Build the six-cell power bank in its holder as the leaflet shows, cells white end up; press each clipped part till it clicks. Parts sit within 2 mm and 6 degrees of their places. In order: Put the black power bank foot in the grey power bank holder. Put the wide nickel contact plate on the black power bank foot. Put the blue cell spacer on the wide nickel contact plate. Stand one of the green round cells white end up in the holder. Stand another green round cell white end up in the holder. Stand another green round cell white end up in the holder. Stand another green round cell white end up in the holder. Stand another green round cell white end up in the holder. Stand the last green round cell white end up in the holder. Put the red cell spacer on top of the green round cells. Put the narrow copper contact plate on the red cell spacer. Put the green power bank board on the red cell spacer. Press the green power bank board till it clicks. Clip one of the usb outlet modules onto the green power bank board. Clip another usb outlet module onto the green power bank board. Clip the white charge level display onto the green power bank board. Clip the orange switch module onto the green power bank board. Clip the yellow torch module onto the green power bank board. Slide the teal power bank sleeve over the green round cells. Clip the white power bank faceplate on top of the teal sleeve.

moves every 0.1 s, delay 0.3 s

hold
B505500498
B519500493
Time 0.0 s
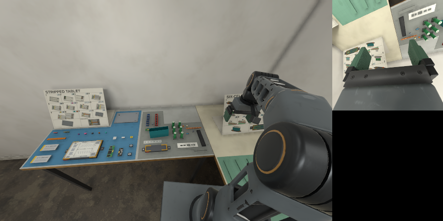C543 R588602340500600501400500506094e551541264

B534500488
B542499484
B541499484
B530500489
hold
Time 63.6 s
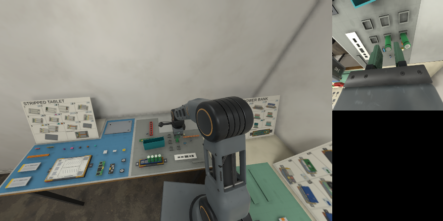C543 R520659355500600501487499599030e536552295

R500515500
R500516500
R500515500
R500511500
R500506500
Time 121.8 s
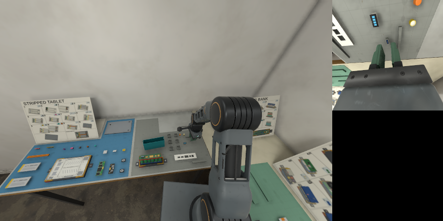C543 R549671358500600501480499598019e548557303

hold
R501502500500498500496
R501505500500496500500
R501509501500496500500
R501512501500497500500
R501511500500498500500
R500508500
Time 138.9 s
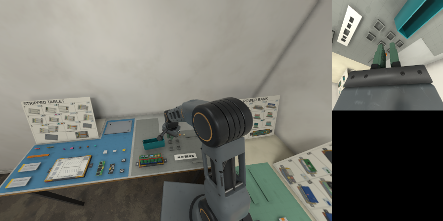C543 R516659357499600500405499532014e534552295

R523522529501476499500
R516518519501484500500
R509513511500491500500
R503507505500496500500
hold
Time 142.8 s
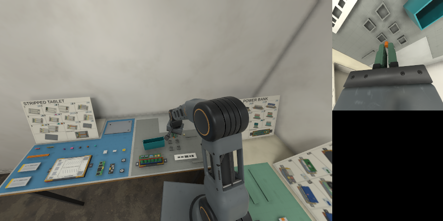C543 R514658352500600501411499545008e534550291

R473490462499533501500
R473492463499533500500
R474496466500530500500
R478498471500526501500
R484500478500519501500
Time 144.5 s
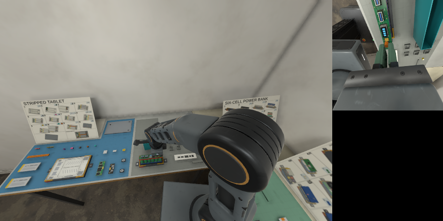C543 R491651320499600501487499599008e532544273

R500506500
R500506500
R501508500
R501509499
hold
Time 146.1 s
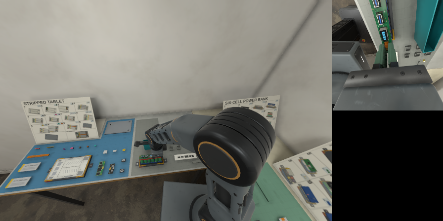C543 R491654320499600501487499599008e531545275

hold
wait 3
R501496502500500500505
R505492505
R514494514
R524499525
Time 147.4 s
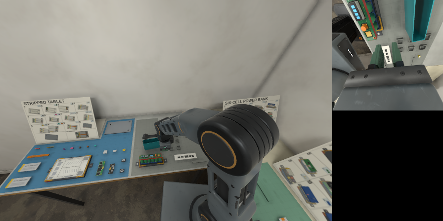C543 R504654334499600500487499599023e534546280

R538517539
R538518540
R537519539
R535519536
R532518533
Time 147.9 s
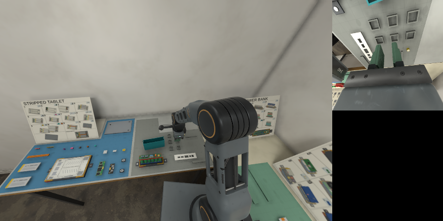C543 R526663357499600500487500599023e538553297

R524514525
R515509515
R506504507
R502502503
hold
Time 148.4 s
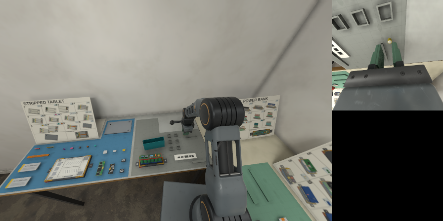C543 R538670369499600500487499599023e543562309

hold
hold
R500503500
R500506500
R501510500
R501511500
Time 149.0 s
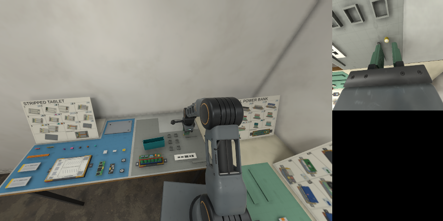C543 R539671370500600501487499599023e543562310

R500510500
R500507500
R500504500
hold
hold
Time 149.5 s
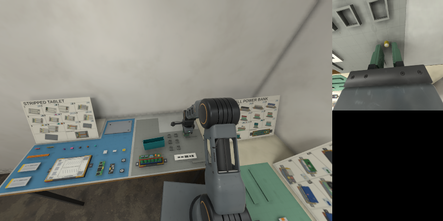C543 R539676370500600501487499599023e543565312

R500500500500500500477
hold
hold
hold
hold
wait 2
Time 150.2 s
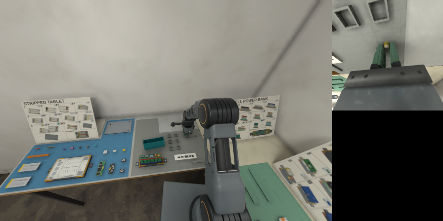C543 R539677370500600501487499599010e543565313

hold
R499493499
R497486497
R489477488
R481472478
R473471470
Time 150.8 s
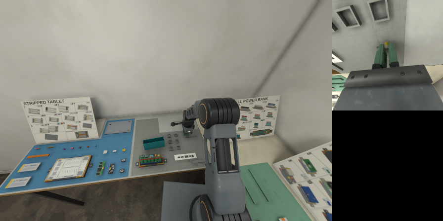C543 R538673369500600501487499599010e543563311

R468474465
R466478463
R466480461
R465483460
R464485460
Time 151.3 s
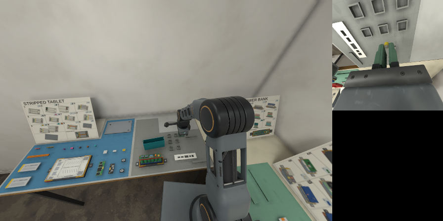C543 R525660354500600501487499599010e538551294

R464487460
R464489460
R465493461
R468497465
R477499474
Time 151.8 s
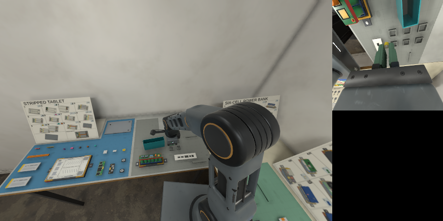C543 R506652333500600501487499599010e535545278

R485501483
R493501493
hold
R499500500
hold
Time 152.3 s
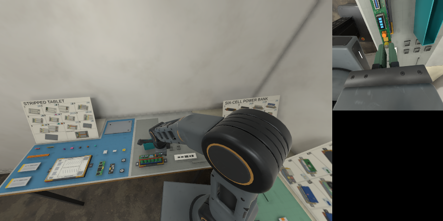C543 R495652320500600501487499599010e534544273

hold
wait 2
R500504500
R500508500
R500509500
R500507500
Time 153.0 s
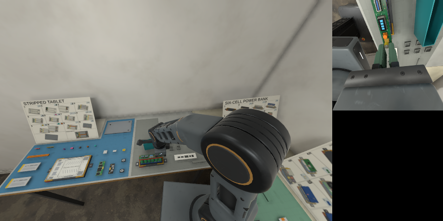C543 R495652320499600501487499599010e533544273

R500506500
R500506499
R501508499
R501509499
R500509499
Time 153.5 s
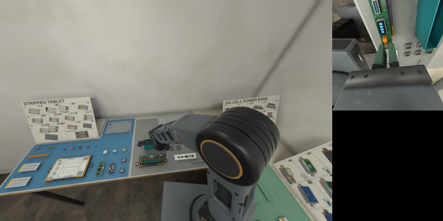C543 R495655321499600501487499599010e532545275

R500508499
R500503499
R500499500
R500498500
hold
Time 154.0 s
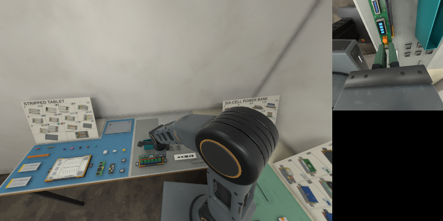C543 R495655321498600501487499599010e532545275

hold
hold
R500499500500500500510
hold
R500500500
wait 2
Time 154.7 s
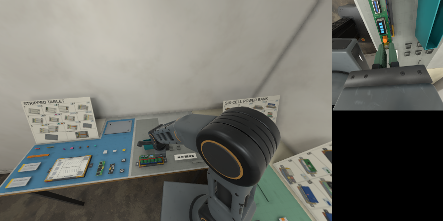C543 R495655320499600501487499599010e532544275

hold
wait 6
R500495500500500500522
R499490502
R493489511500499500500
R485492521500498500500
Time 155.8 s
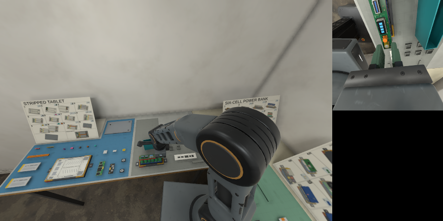C543 R495654320499600500487499599020e533544274

R477498531500497500500
R473502537500496500500
R473506539500496500500
R476508535500496500500
R483508525
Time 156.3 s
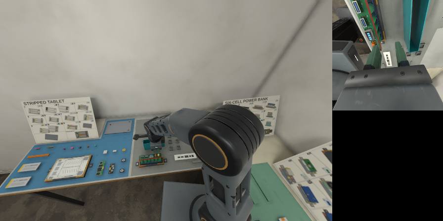C543 R486651332500600500483500599042e527548282

R490506515
R495503507501499501500
hold
hold
hold
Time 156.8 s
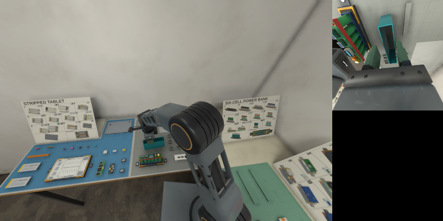C543 R478654344499600500479500598042e520554291

hold
R505500502
R509502503
R510507503
R507513501
R504515500
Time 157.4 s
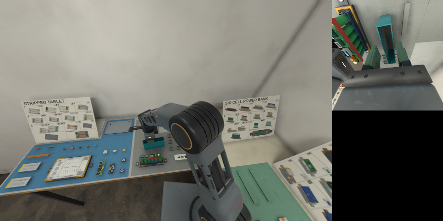C543 R479655345499600501479499598042e521554291

R502515500
R500513501
R500513500
R500510500
R500506500
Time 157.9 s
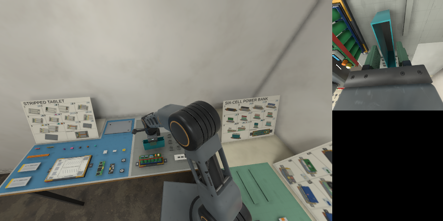C543 R481662345499600501479499598042e519556294

R500503500
hold
hold
R500500500500500500460
R500500500500500500460
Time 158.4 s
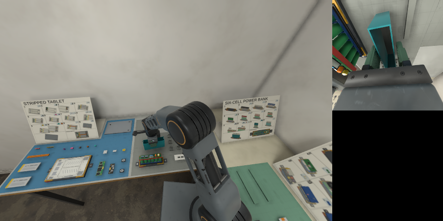C543 R481665345499600501479499598042e518558295

R500500500500500500460
R500500500500500500462
hold
hold
hold
hold
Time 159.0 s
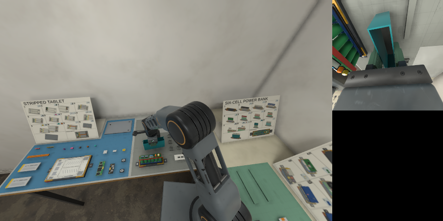C543 R481665345499600501479499598029e518558295

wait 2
R500494500
R500487499
R500476496500501500500
R499467491
R498461483500502500500
R498459475500502500500
R497463468500503500500
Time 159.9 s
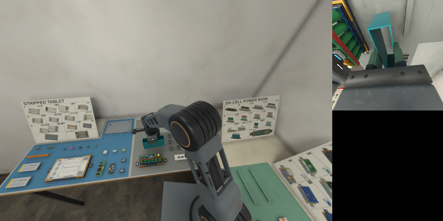C543 R481656343499600501480499598029e521554290

R497469463499503499500
R497479462499503499500
R497489464499503500500
R498497473500503500500
R498502484500502500500
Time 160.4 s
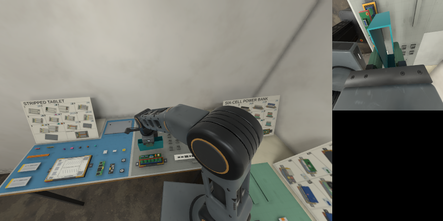C543 R480638327499600501484499599029e530545274

R499503493
hold
hold
R500500500
hold
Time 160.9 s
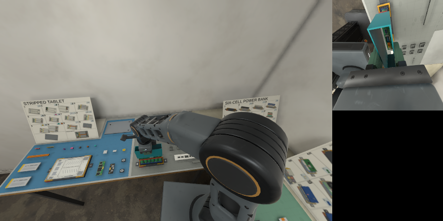C543 R479638318499600501487499599029e532543270

hold
R500503500
R500505500
R500508500
R500509500
R500511500
R500512500
R500515500
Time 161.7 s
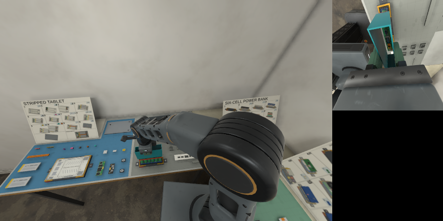C543 R479641318499600501487499599029e531544271

R500518500
R500521500
R500521500
R500520500
R500518500
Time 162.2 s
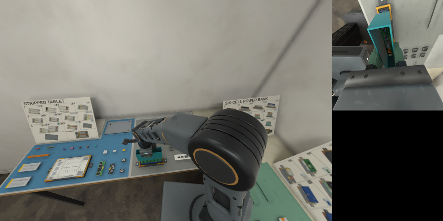C543 R479649318499600501487499599029e527546275

R500513500500500501500
R501509500
R501506500
R500505500
R500505500
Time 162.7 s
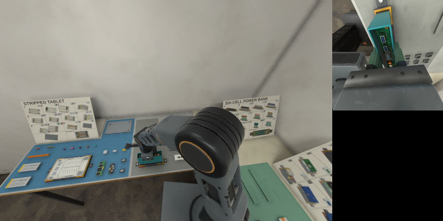C543 R479659319499600501487499599029e523548279

R500504500
R500505500
R500505500
R500507500
R500509500
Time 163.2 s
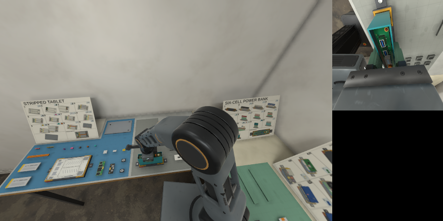C543 R479661319499600500487499599029e521549280

hold
hold
R500504500
R500501500
R500500500
hold
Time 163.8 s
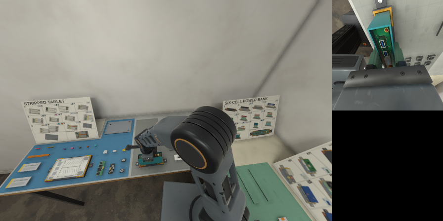C543 R479661319499600501487499599029e521549280

hold
R500500500500500500510
R500500500500500500509
hold
hold
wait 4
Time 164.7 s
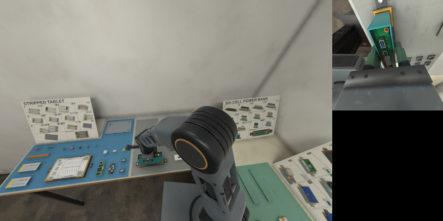C543 R479661318499600501487499599038e521549280

R500493500
R500484500
R500474500
R503470501500500500508
R512475503
R524485504
R538497506
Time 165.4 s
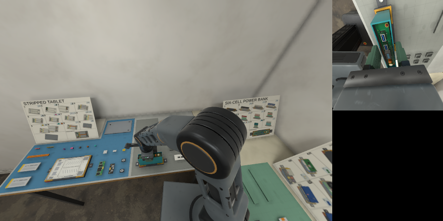C543 R479653318499600501487499599038e527546275

R549507508
R553514509
R553518510500501499500
R552523509
R550527509
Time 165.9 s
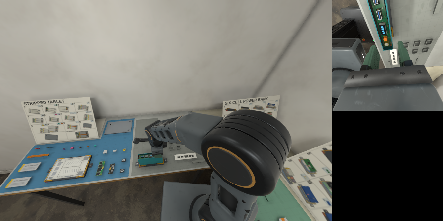C543 R497650322498600501487499599046e536543272

R545530508
R538531506
R526526504
R515518502
R506509501
